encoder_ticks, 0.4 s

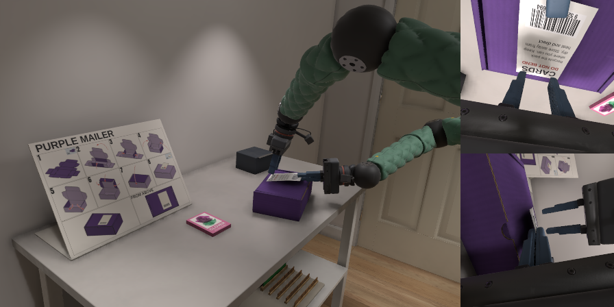R joints 65 42 -90 115 -21 -51 4, 818 -26 915, 91 40 -12, 12 3 99, 0. L joints 110 14 -127 83 -78 58 74, 911 -4 930, 20 4 -98, -20 98 0, 36. Torso joints 652. Base. Camera 430 1051 1347, 50 -81 -31, -84 -54 4
2784,2525,1029,3361,1803,1473,2099,0,3297,2206,598,2991,1166,2711,2892,36,652,0,0,2048

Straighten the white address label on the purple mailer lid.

2778,2524,1030,3358,1796,1475,2101,0,3264,2213,619,2985,1129,2718,2902,36,652,0,0,2048
